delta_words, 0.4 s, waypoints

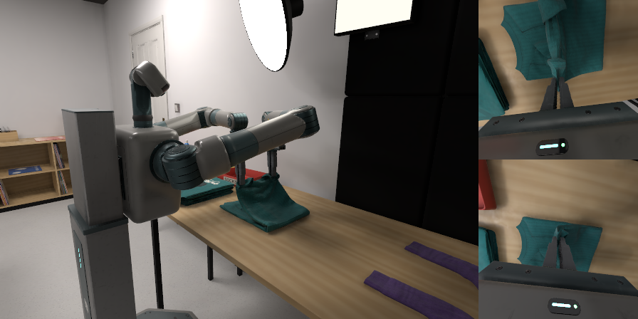R 161 354 1249, 5 100 -6, 65 -8 -76, 7. L 9 354 1118, 5 100 -6, 65 -8 -75, 7. Base. Camera 512, 0 22 97, 100 0 0

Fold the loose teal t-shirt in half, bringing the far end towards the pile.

R left 39 down 46 away 44 tipnear 9 tipright 8 close 3 L left 38 down 46 away 45 tipnear 9 tipright 8 close 3 B500500500
